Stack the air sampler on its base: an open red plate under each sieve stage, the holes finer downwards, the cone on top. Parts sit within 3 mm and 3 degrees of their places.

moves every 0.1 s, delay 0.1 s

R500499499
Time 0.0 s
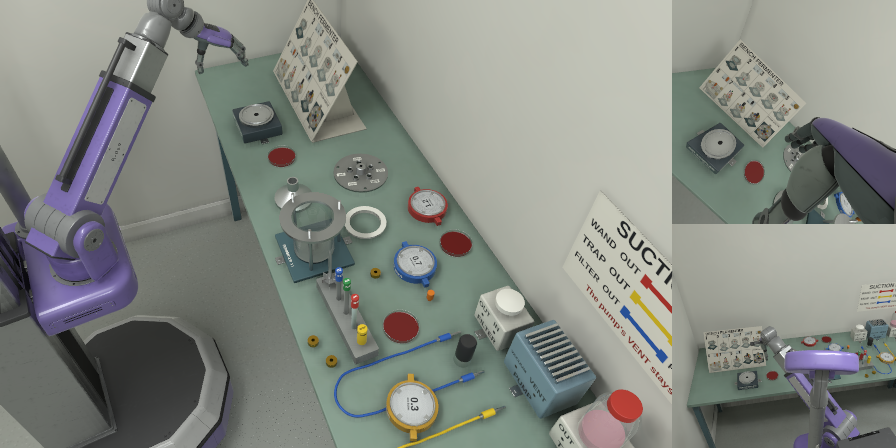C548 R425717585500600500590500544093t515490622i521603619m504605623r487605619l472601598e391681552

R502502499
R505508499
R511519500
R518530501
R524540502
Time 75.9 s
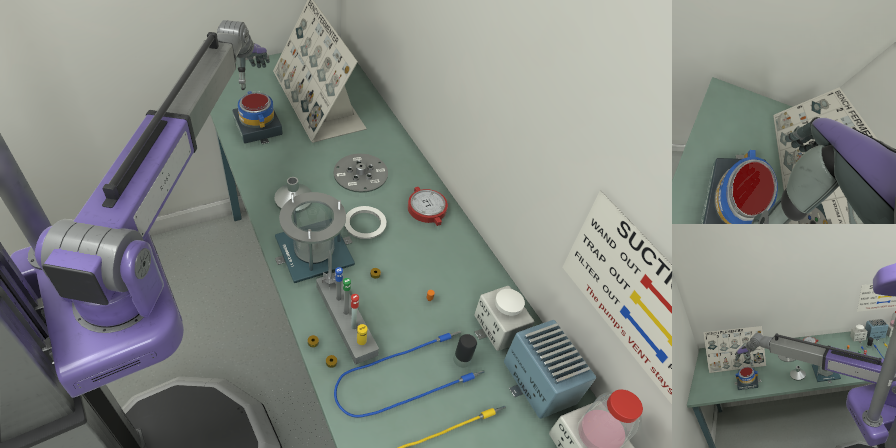C548 R436753625500600500524500597093t515489621i521605619m504606622r487607619l472602598e428702572

R532507476500502500500r500504497l500504497
R540509470500502500500r500502498
R545510467500503500500r500502498
R548510465r500502498
R548511465500502500500r500499500
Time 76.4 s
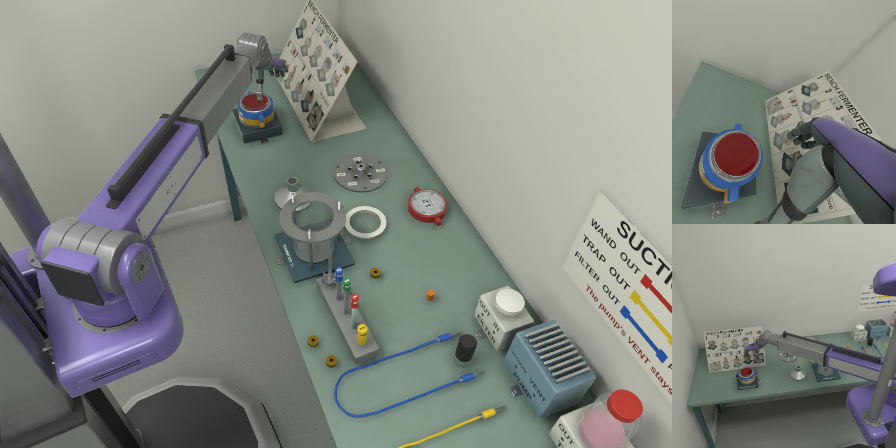C548 R452757614500600500527500596093t515483618i521610615m504612619r487613616l472608594e441705561

R547511465500503500500
R547511465500503499500
R548510465500503499500
R547510466
R547510466500503500500
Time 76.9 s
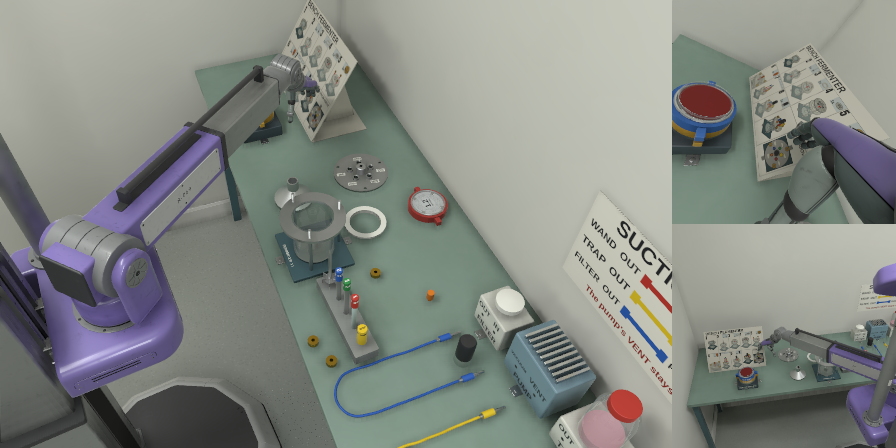C548 R475763597500600501531499595093t515483618i521610615m504612619r487613615l472608594e459711546

R547510465500503500500
R548510465500503500500
R548511465499503500500
R547511466499503500500
R547511466500503499500
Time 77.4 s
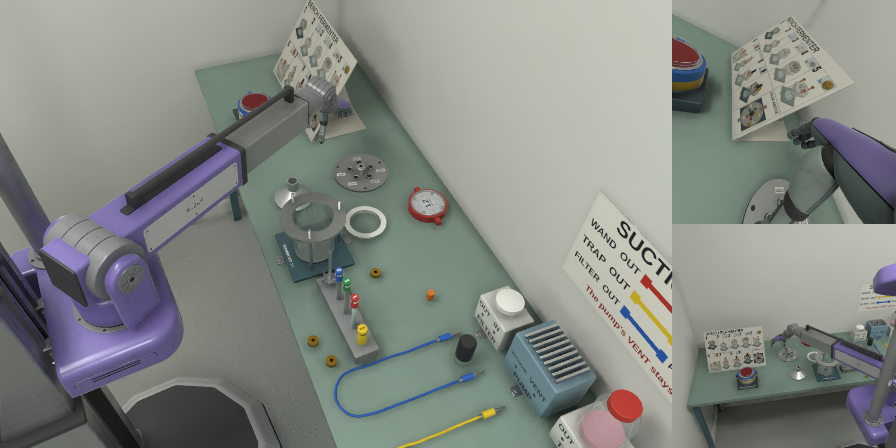C548 R499768580499600500535500594093t515483618i521610615m504612619r487613616l472608594e478716532

R548510465500502499500
R548510465500503499500
R547511465
R547511465500503500500
R548511465500503500500
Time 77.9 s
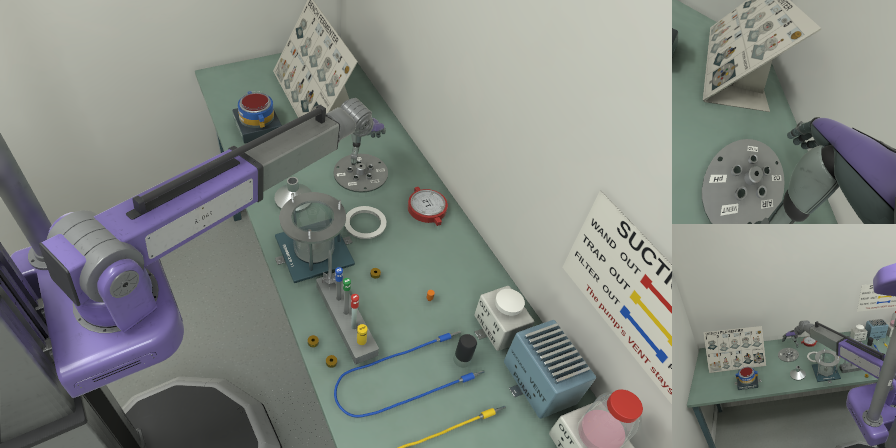C548 R522774563500600500539500592093t515483618i521610615m504612619r487613616l472608594e497721518

R547511465500503500500
R547511465500503499500
R547512465500503499500
R547513465500503499500
R546514466500503500500
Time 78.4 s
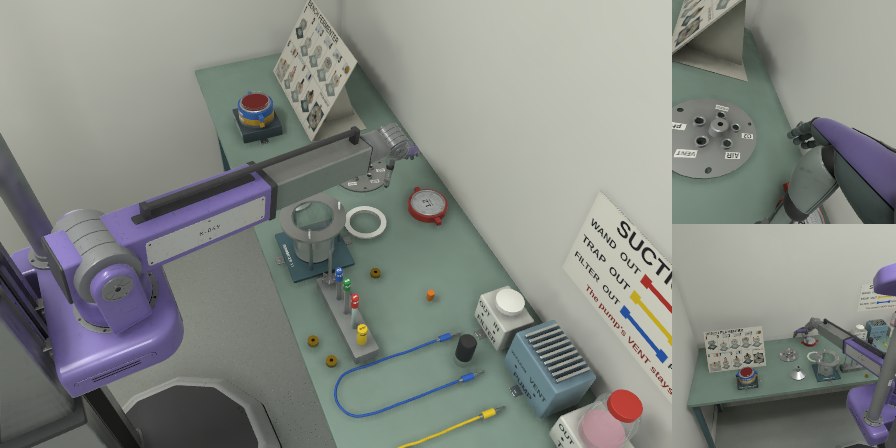C548 R545780547500600501543500590093t515483618i521610615m504612619r487613616l472608594e516726505

R543514468499503500500
R537514473500503500500
R524514482
R511513490500502499500
R502508496
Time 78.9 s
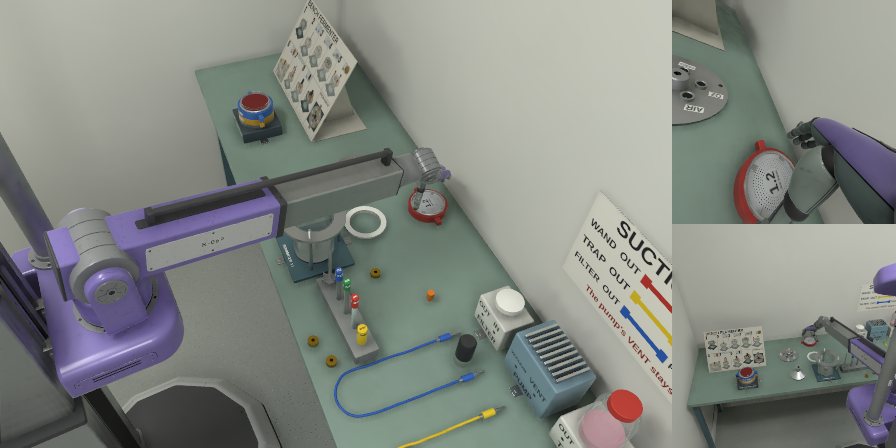C548 R564788533499600501547500588093t515483618i521610615m504612619r487613616l472608594e533733494

hold
hold
R500499500
hold
hold
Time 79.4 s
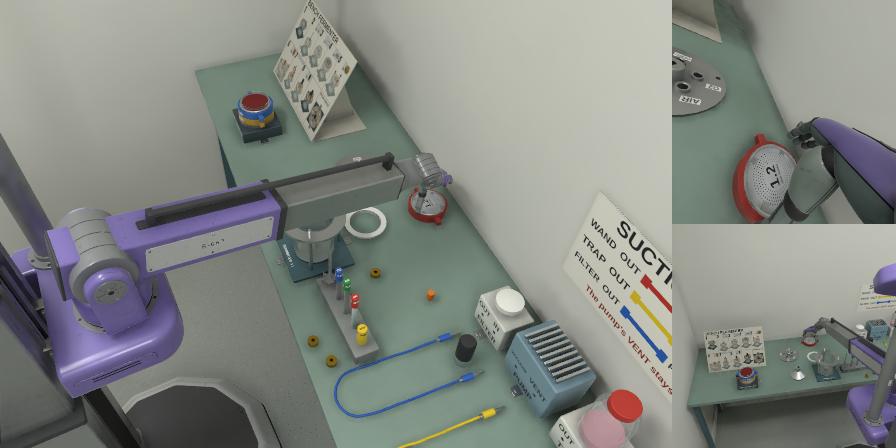C548 R565791532500600500548500587093t515483618i521610615m504612619r487613616l472608594e533735493

R499504499
R499509499
R499515500
R499517500
R499516499
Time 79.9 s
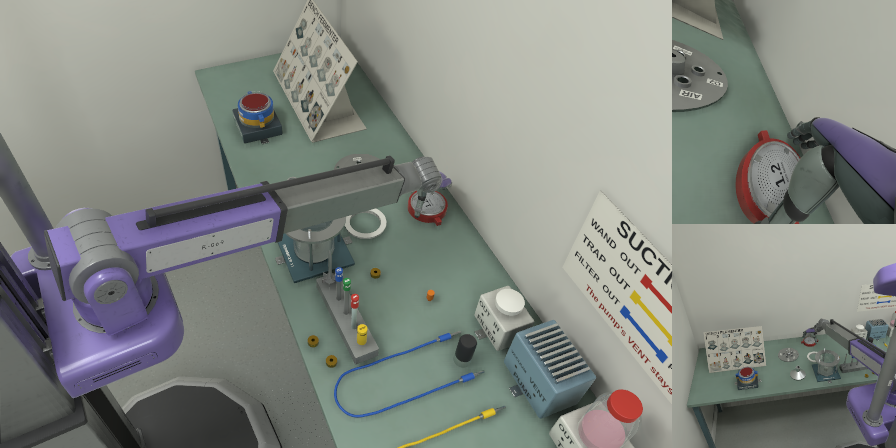C548 R565795533500600500548500587093t515483618i521610615m504612619r487613616l472608594e533738494

R499512499
R499506499
hold
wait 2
Rt500504502i500496502m500497502r500496502l500492505
R500499499t500507504i500499501m500493504r500492504l500491506
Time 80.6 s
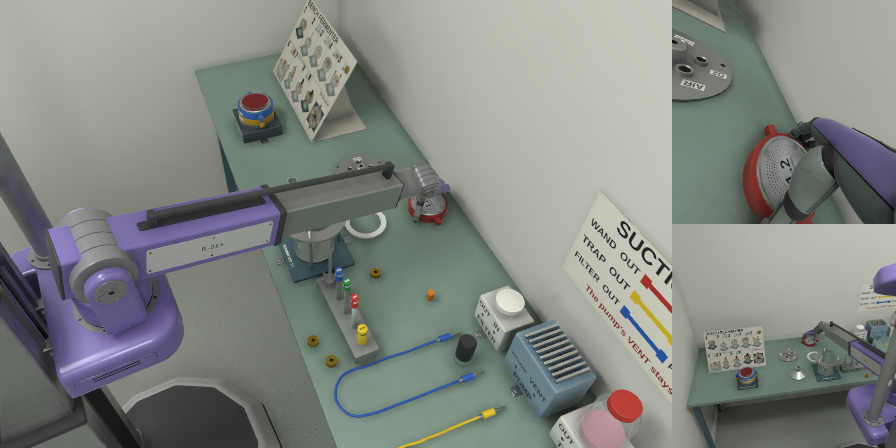C548 R564799533500600500548500587093t515483618i521611615m504612619r487613616l472608594e533743494

Rt500510503i500499500m500490503r500489504l500493505
Rt500503501i500498501m500500499r500496502l500499501
Rt500509501i500494502m500499499r500501500
Rt499517503i500491503m501497500r501499501
Rt499520503i500491503m501495501r501498501
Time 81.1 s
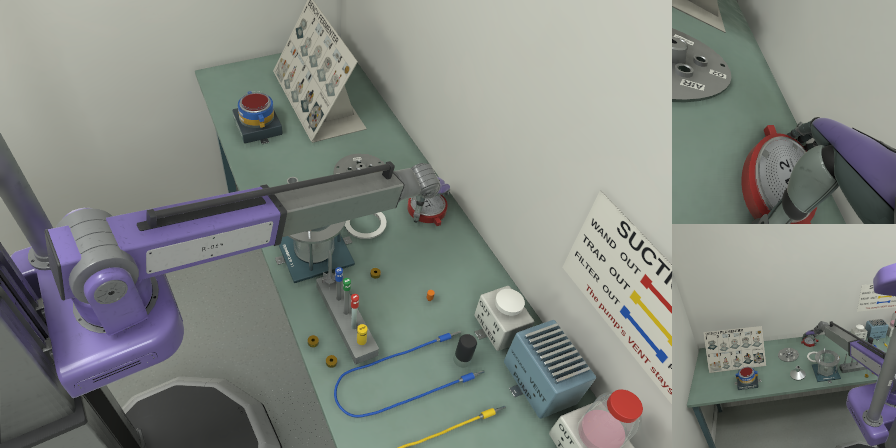C548 R564800533500600500548500588093t516485620i521609616m504609620r487607618l471600599e533743494

Rt499517502i500490503m501494501r501494502
hold
Rt498516502
Ri499490503r501495502
R500498499
R500493499
R498486500
R488475506
R476469514
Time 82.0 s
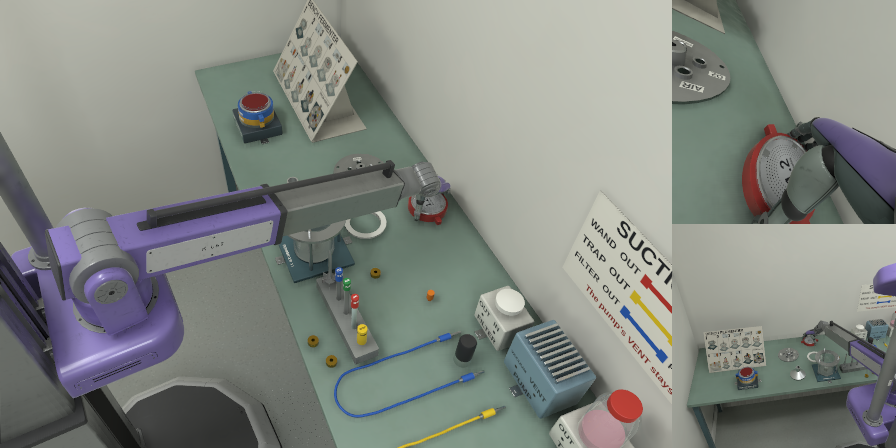C548 R564798533500600500548500587093t516488621i522608616m504609620r487608618l471601599e533741494

R464469523
R457474528m500493502r501494502
R452478532
R451482532
R450484532
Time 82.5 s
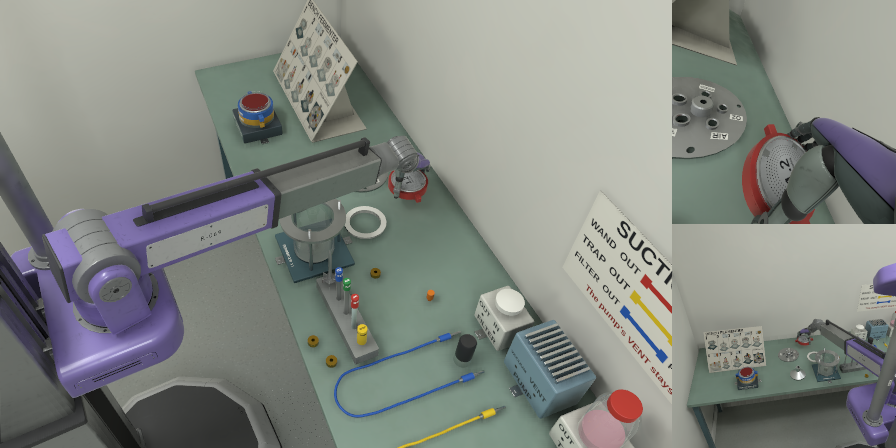C548 R548785544500600500549500587093t516488621i522608616m504609621r487608618l471601599e517730503

R450485532
R450485533
R451486533t497516502i499490503r501496501
R451487533
R450487532
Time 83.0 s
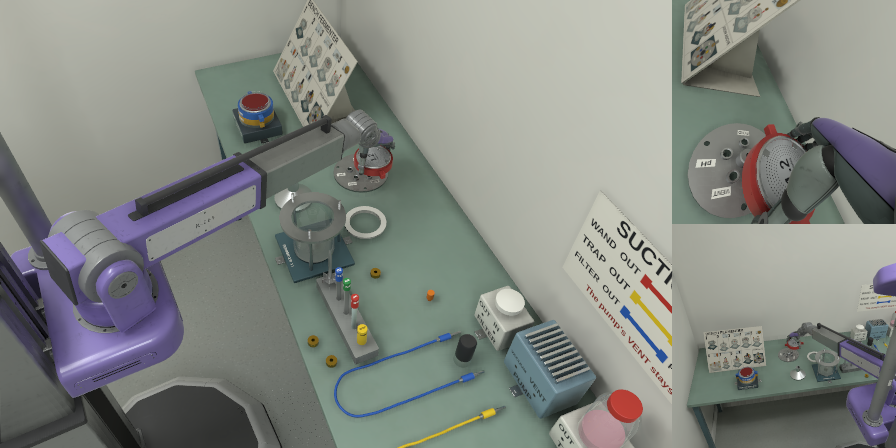C548 R524779561500600500549500587093t516488621i522608616m504609621r487608618l471601599e496724517

R450487532
R450486533r501497501
R450487533
R450487533
R450488533
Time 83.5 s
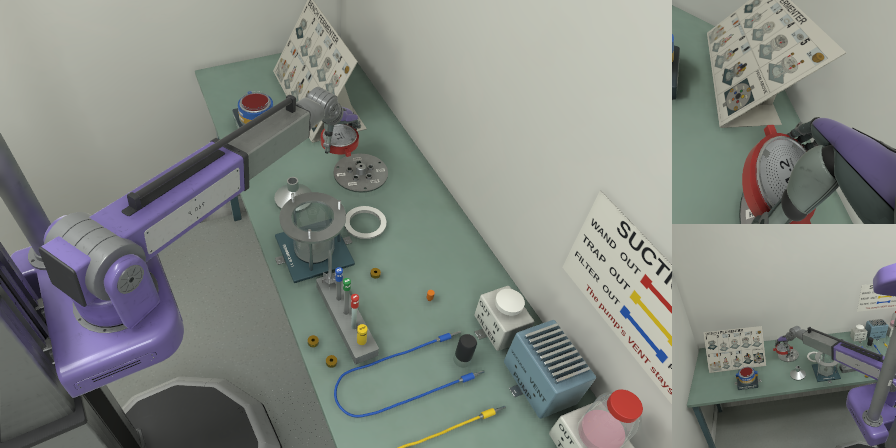C548 R500773578501600500549500587093t515488621i521608616m504609621r488608618l471601599e475719531

R451488533
R451488534
R451488534
R451489534
R452490534500499501500
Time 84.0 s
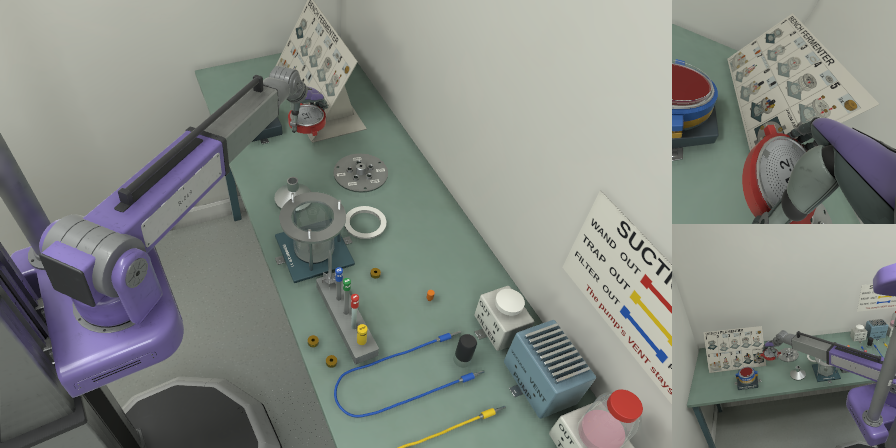C548 R476768595501600500549500587093t515488621i521608616m504609621r488608618l471601599e455715546

R451491535
R451492535
R451494535t498515501
R452496535
R455499532
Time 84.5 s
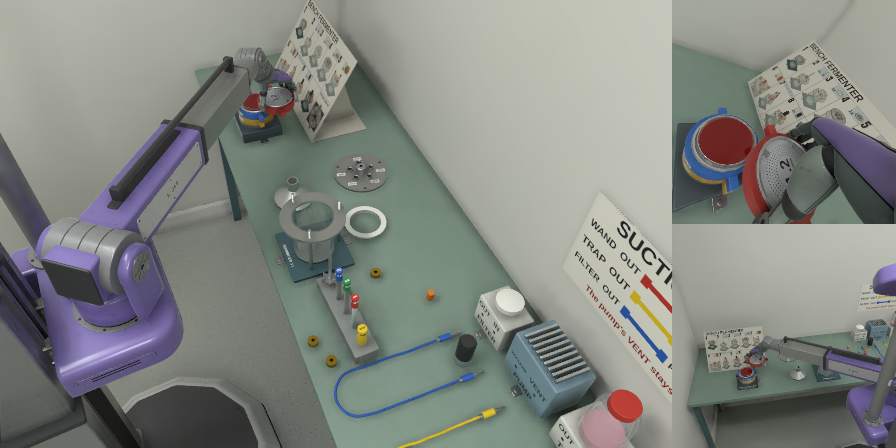C548 R452765613500600500548500588093t515488621i521608616m504609621r488608618l471601599e435712563

R461503528
R474507518
R486510509
R496506502
hold
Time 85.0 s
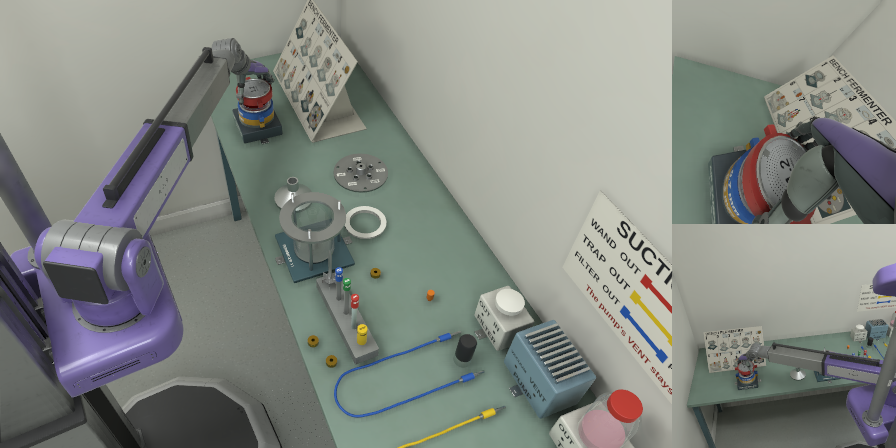C548 R436768625500600500548501588093t515488621i522608616m504609621r488608618l471601599e422715574

R500499499
hold
Rt498513502i499489504m500492502r502496501
R500501499
R500506499
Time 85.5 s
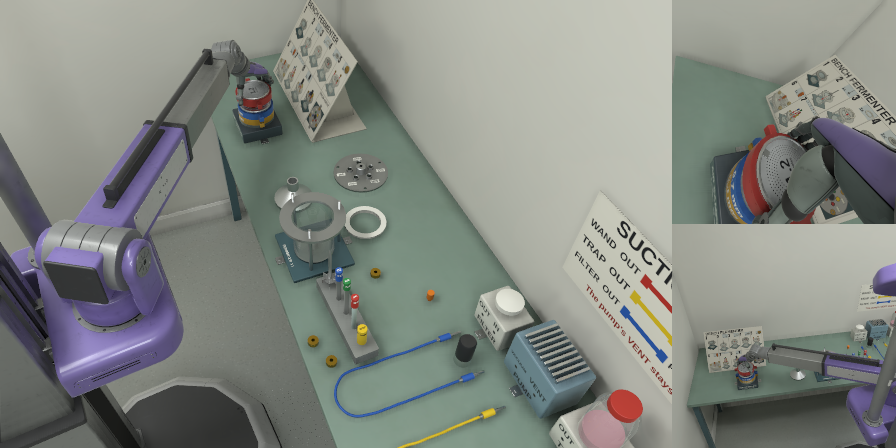C548 R436769626500600500548500588093t515488620i522609616m504609621r488608618l471601599e421716574

R500510499500501500500r501499501
R500511499
R500509499
R500507499m501494501r500495502
R500505499r500493502
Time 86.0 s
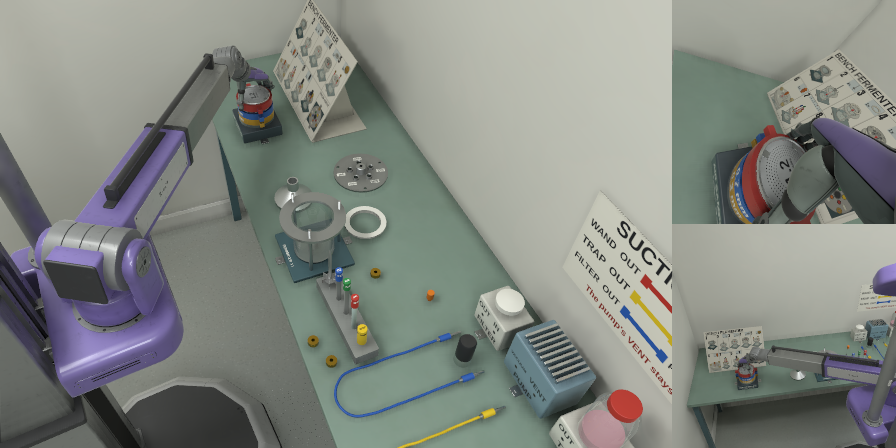C548 R436774626500600500549501587093t515487621i521608617m504608621r488609618l471601599e421720575

R500504499
hold
Rm500493501r501497501
R500500499
hold
hold
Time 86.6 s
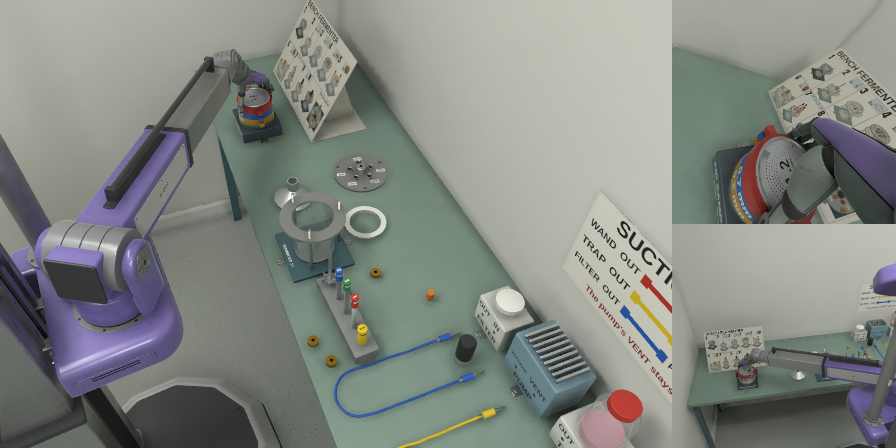C548 R436776626500600500549500587093t515487621i521608617m504608621r488608618l471601599e421722575

Rt499507501i499495502m500497501r500498501
Rt501500500i500499500m500500501r500499500
R500499499t500499500i500501500m500501500r500500499
R500498499t500499499m500500499r500501499l500501499
Rt499499499i500500499m500501499
Rt499499499i500500499m500501499r500502499l500502499
Rt499495497i500506496m500505497r500505497l500504497
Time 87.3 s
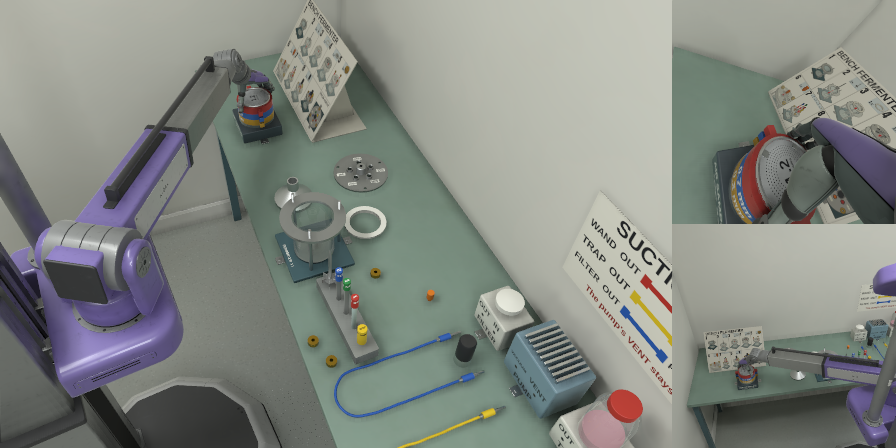C548 R436776626500600500549500587093t515485620i521610616m504610620r488609617l471602598e421722575

Rt502491495i500508494m500508494r500507495l501507495
Rt501492496i500505496m500506495r500508495l500510492
Rt500495498l500508493
Rm500501500
R500496499t499505503i500497503m500497503r500497502l500495504
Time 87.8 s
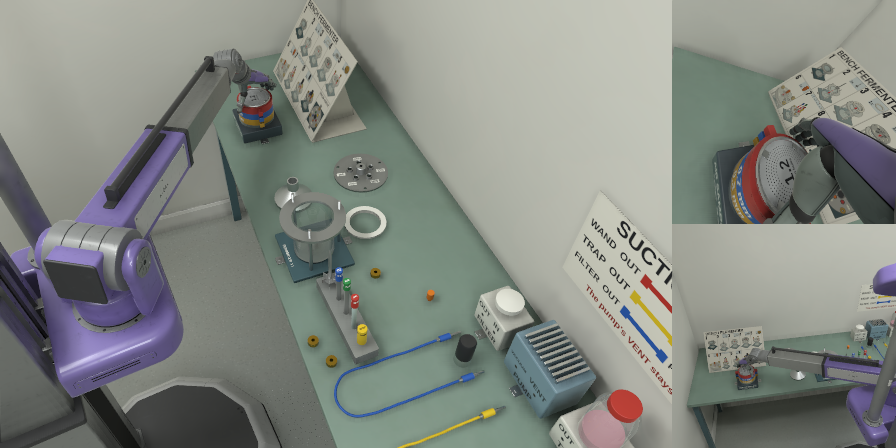C548 R436776626500600500549500587093t516477616i522617611m504617615r488618611l472612590e421722575

R500490499t500510505i500493505m500494505r500493505l500490508
R501482495t500512505i500490506m500490506r500490507l500489508
R504474488i500489506m500489505r500489506l500491506
R510473475i500489505m500489504r500488504l500492504
R517480461t500502501i500490504m500489502r500488501l501493504
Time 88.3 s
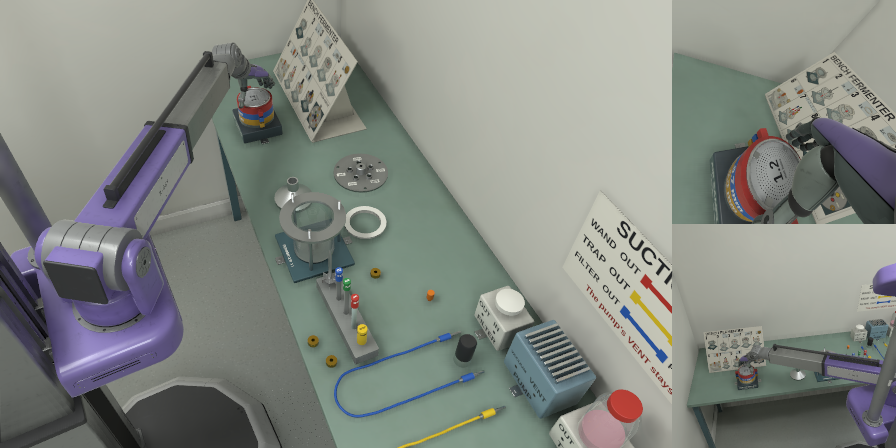C548 R437768623500600500549500587093t515488621i521606618m504607621r488607619l471601599e422717573

R521489451t500503501i500491503m500491501r500489500l501495503
R523495447t500506501i500494502m500490500r500490500
R522498447t500509500i500496501m500490500r500490500l500497501
R522501446t500509500i500495501m500489500r500489500l500495502
R522502446t500510500i500493501m500495500r500496500l500493503
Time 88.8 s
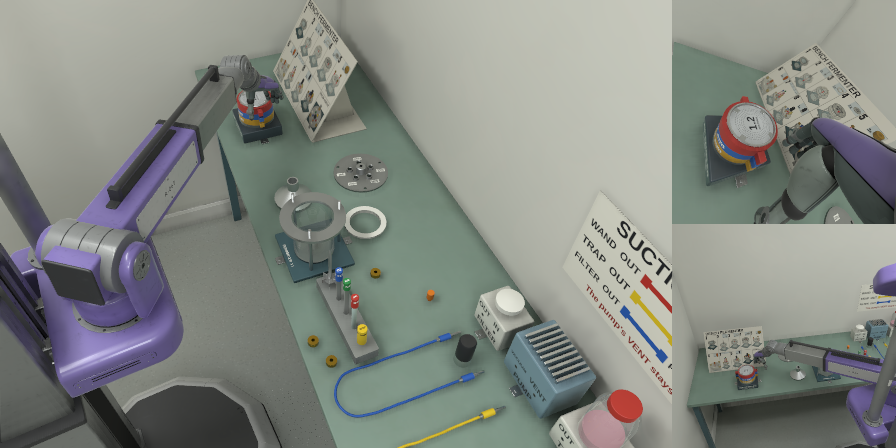C548 R447765600500600500549500587081t515497622i521594622m504591623r488590620l472593602e429712551

R522503447t500510500i500491501m500495500r500496500
R522503446t500511500i500492501m500496500r500498500l500497501
R522504446t500501500m500498500l500498501
R521505447t500506500i499492500m500496500l500497501
R522506447t500499500i500499500m500499500
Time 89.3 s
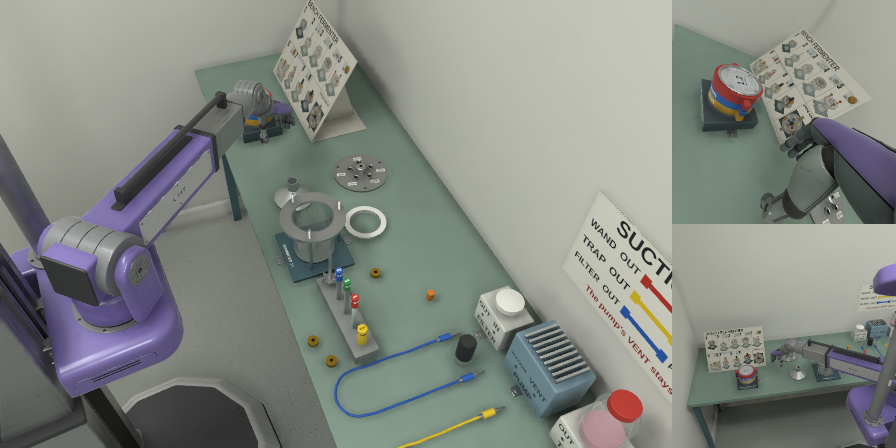C548 R457767574500600500549500587061t515508622i521584623m504584623r488584619l472587605e437714526

R522507446t500503500
R521508447t500503500i500501500m500499500
R520511451t500510499i500495500m500497500
R518514457500500499500t500501500i500501500m500501500
R513516468i500502500m500501500
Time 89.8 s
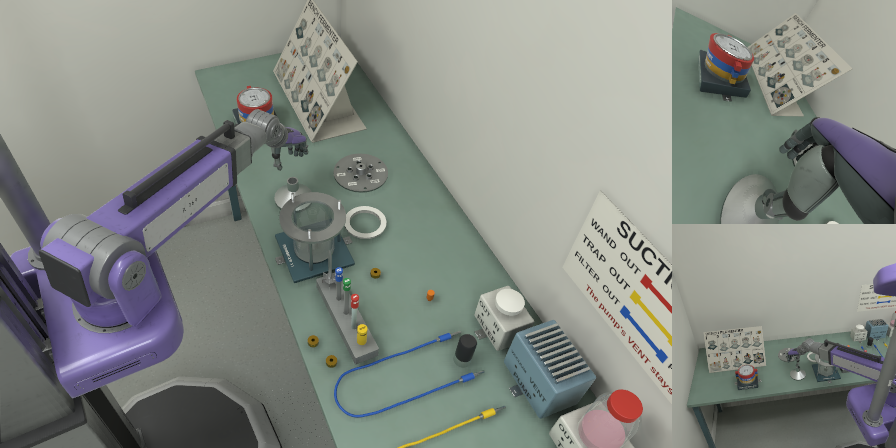C548 R467772549500600500549500587050t515515622i521580623m504581623r488584619l472584606e444717503

R507515482
R503511493
hold
R500501499
hold
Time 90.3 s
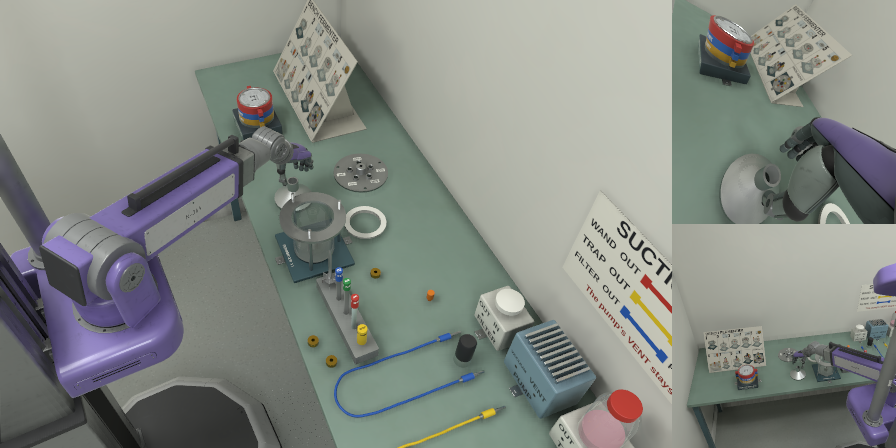C548 R470777542500600500548500587056t515512622i521583623m504583623r488584619l472584606e446722495

hold
R500505500t500504500i500498500m500496500r500497500l500497501
R500511500t500508500i500494500m500493500r500493500l500493501
R500516500t500511500i500491500m500490500r500490500l500491502
R500517499t500510500i500490500m500489500r500489500l500490501
R500514499i500490500m500489500r500489500l500491501
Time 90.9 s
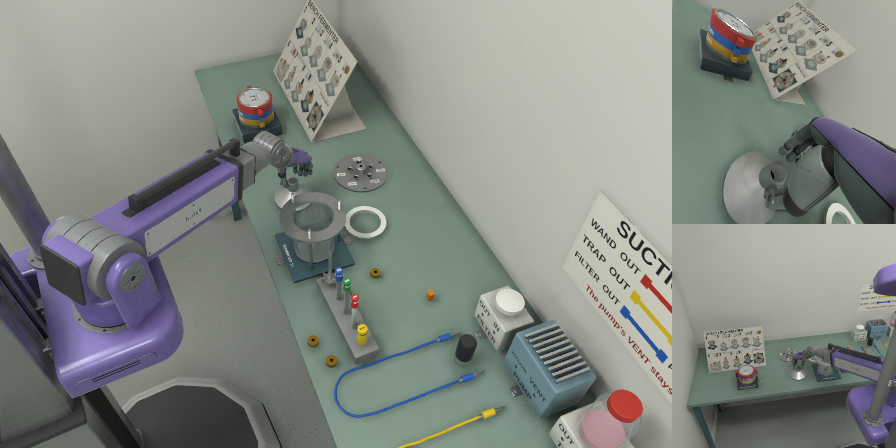C548 R470782543500600500548500587040t515520622i521576623m504575623r488576620l472577607e446725495

R500509499m500495500r500495500l500492500
R500505499t500503500i500493500m500495500r500495500l500494500
Rt500500499i500497500m500499500r500495500
Rt500508497i500495499m500497499r500493500l501495500
Rt501517495i500491498m500495498
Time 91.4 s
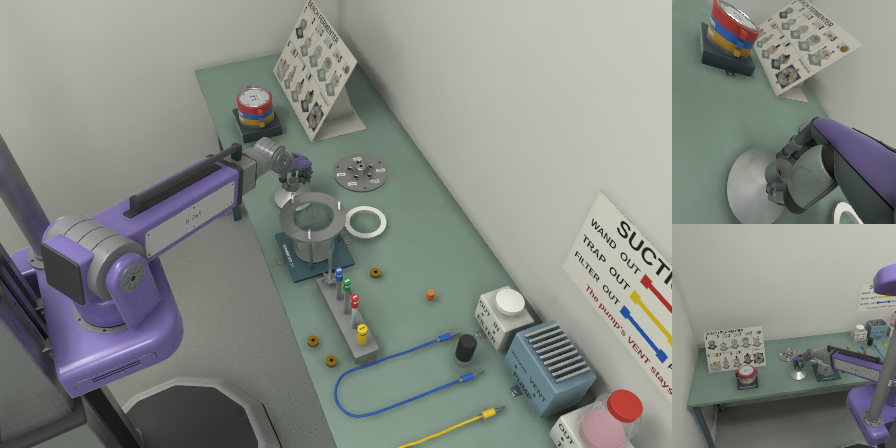C548 R470786543500600500548500587028t515524622i521567623m504567623r488566620l472567608e446729496

Rt502522493i499488497m500493498
Rm501493498
Rt501515496i499491498m501493498r500498500l500498500
Rt501514496
hold
R500495499
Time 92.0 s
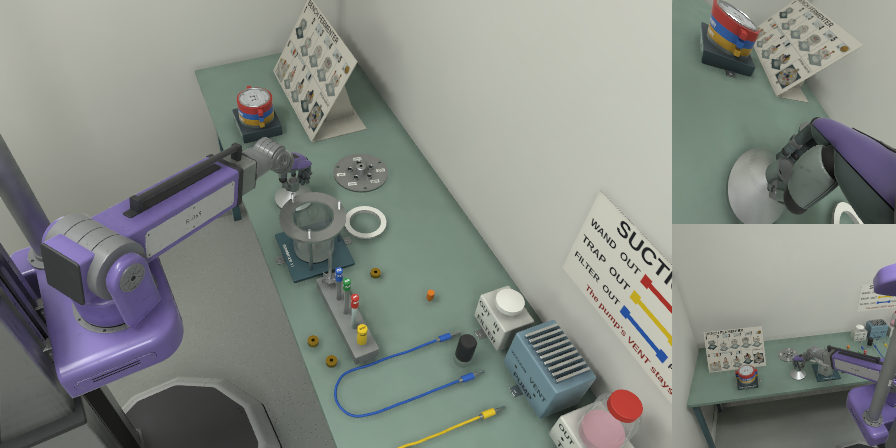C548 R470786543500600500548500587024t516527622i521566623m504566623r488560620l473562608e446729496

R500490499
R498481504
R494471513
R489465525
R485463536t501517495i499490498m500492498
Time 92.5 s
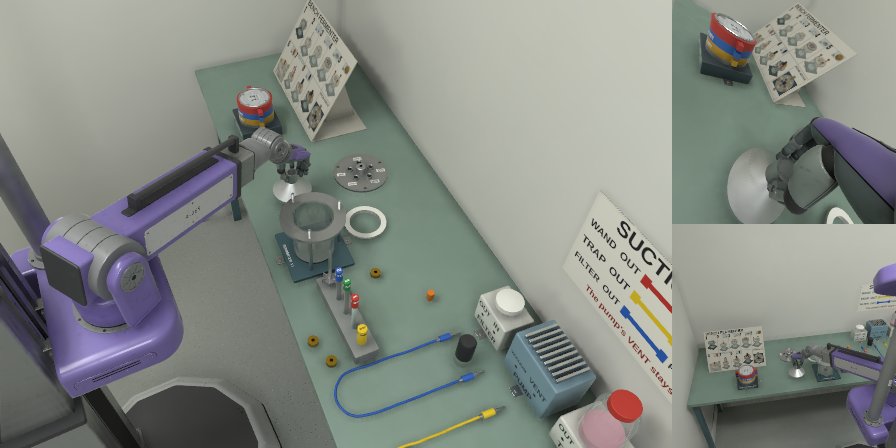C548 R468778546500600500549500587024t516527622i521566623m504566623r488560620l473561608e445724497

R483466543t501519494i499488497m500491497
R481469546t502520493
R480471547t501519494
R480472548t501518495i500489498
R480473548
